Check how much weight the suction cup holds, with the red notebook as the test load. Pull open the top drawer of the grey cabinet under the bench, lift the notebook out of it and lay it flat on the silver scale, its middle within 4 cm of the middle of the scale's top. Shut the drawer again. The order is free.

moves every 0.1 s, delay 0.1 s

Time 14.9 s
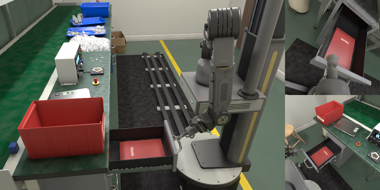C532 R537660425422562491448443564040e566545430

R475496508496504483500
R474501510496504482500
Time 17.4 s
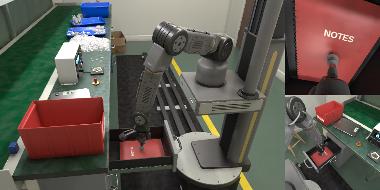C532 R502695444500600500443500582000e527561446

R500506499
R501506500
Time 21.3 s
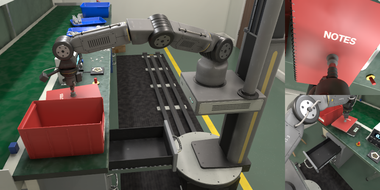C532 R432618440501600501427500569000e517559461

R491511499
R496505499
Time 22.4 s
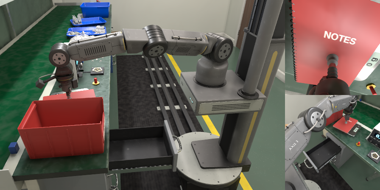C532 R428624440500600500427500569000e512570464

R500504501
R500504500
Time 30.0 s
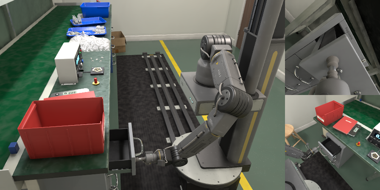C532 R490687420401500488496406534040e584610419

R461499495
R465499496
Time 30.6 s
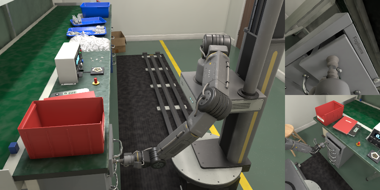C532 R468687417401500488496406534040e568615422

R485500498
R488500499
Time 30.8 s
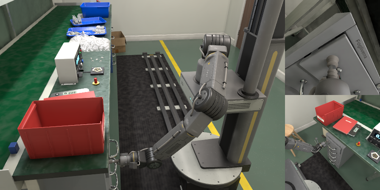C532 R464686417401500488496406534040e565615423

R492500499
hold
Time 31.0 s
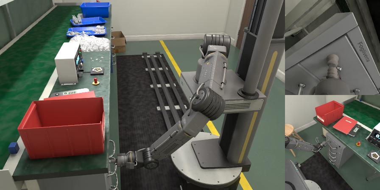C532 R462686417401500488496406534040e563616424

hold
R509500501e510501497
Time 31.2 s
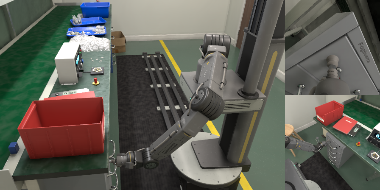C532 R462686417401500488496406534040e562616424

R518500502
R528498504500500499500
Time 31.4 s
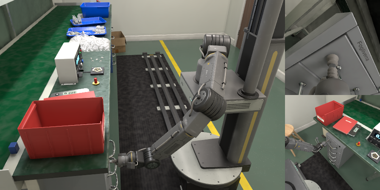C532 R464687417401500488496406534040e564616424

R534496504500500496500
R533490503501500490500
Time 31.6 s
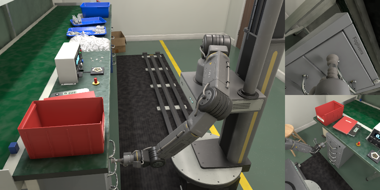C532 R471686418401502488494406534040e568614422

R528485503502500485500
R524483503502501483500
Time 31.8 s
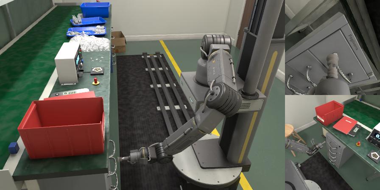C532 R478683418401511487485407533040e574608419

R521482503502501482500
R520482502502500481500
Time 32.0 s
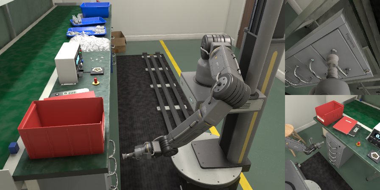C532 R483679419404524488474409532040e578598416

R519483502503500482500
R517485502502500484500
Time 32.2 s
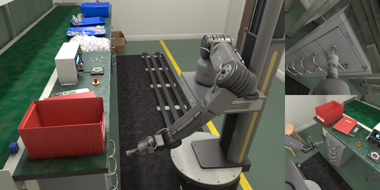C532 R488675420408538488461413530040e579586416

R515486502502501485500
R513488502502501487500
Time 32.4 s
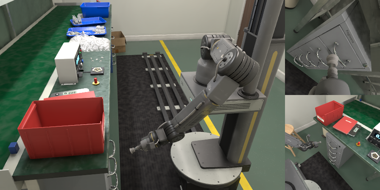C532 R491672420413548489451418529040e579576417

R511490502501500490500
R508492501501500493500
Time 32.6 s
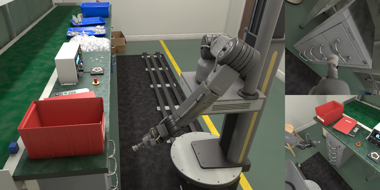C532 R494670421418556490444422528040e578568418

R506495501501500494500
R503497500
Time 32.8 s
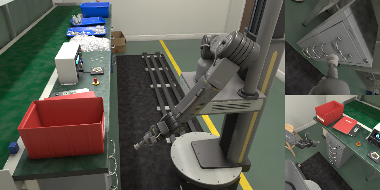C532 R496668421421560491440425527040e577563420

R501499500
hold
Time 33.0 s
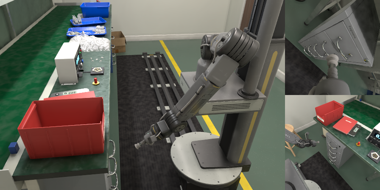C532 R496668421422562491438426527040e577561420

hold
hold
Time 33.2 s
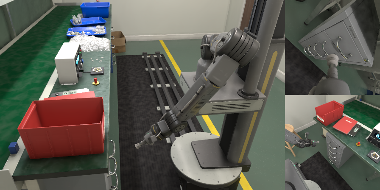C532 R496668421422562491438426527040e577561420

hold
hold
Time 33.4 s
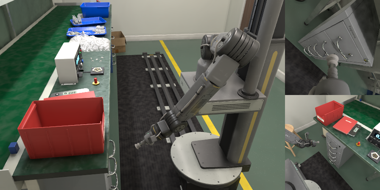C532 R496668421422562491439426527040e577561420

hold
hold
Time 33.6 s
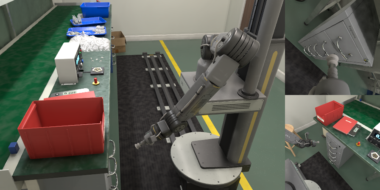C532 R496668421422562491439426527040e577561420

hold
hold
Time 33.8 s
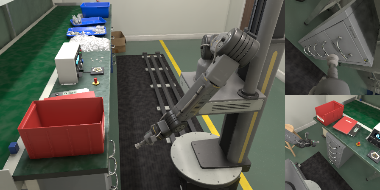C532 R496668421422562491439426527040e577561420

done
